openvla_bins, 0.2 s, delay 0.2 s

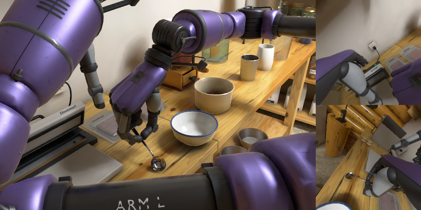R -55 110 910, 3 86 51, -78 34 -53, 0, tips 29 68 195, 32 94 198, 12 77 115, -18 73 102, -38 71 93. L -233 -41 810, 3 87 50, 77 30 -57, 168, tips 26 19 216, 37 -182 218, 7 -183 219, -22 -184 213, -49 -181 180. Camera 613, -3 -86 -50

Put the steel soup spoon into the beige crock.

142 103 134 133 136 134 0 128 129 128 127 127 128 128 128 127 127 128 127 128 128 127 128 128 128 128 128 128 255 128 128 128 128 128 128 128 128 128 128 128 128 128 128 128
